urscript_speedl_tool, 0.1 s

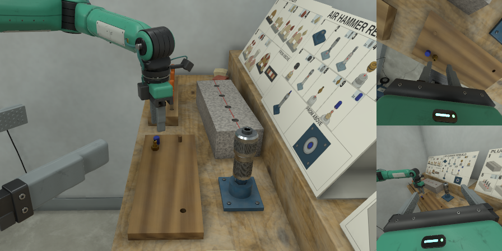R -126 146 245, 56 7 83, 83 0 -56, 110. L -74 388 719, 0 100 0, 39 0 -92, 38. Base. Camera 498, 1 48 88, 100 -1 0

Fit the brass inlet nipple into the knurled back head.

speedl(in_tool([0.000, 0.000, 0.000, 0.00, 0.00, 0.00]), a=5) # right
rq_move(0) # right
speedl(in_tool([-0.011, -0.037, 0.080, 0.00, 0.01, -1.41]), a=5) # left
rq_move(168) # left
set_base([0.000, 0.000, 0.00])
